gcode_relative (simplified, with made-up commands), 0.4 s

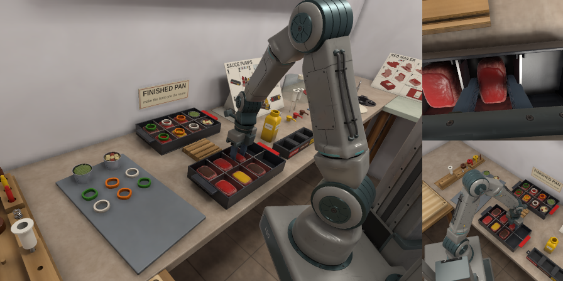R 193 -373 35, 0 0 -100, -82 -57 0, 43. Base. Camera 473 369 578, -19 -83 -53, -98 15 12

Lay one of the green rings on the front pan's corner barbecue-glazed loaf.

G91 G1 X-0.2 Y0.3 Z3.4 A0.0 B0.0 C0.0 S53.1
